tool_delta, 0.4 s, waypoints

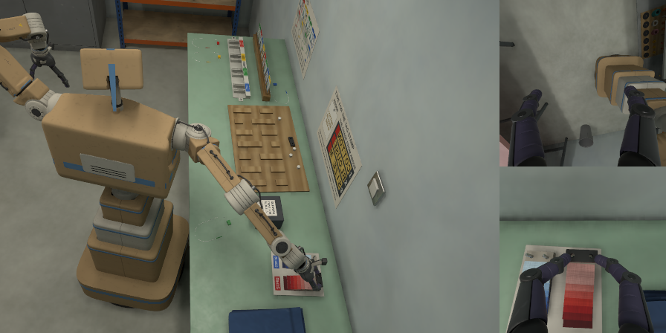R 479 1456 615, 61 79 2, 4 0 -100, 37, tips 0 -27 146, 0 27 147. L -661 1293 1351, 0 100 0, 99 0 -16, 126, tips 0 75 146, 0 -74 147. Base. Camera 1528, 12 79 60, 99 -15 0

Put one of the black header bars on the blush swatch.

R495501506499500501485t500528489i500461481 L500500500 B500500500
